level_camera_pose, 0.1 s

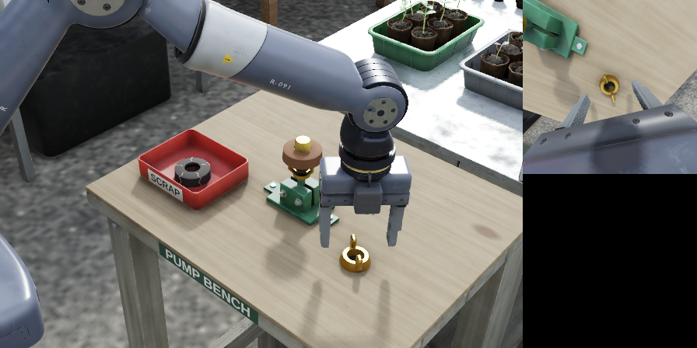R 131 662 730, 1 100 1, 100 -1 2, 80. Camera 711, 0 61 80, 100 0 0
R533666432501600501600499502080

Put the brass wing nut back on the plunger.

R533668432501600501600499502073
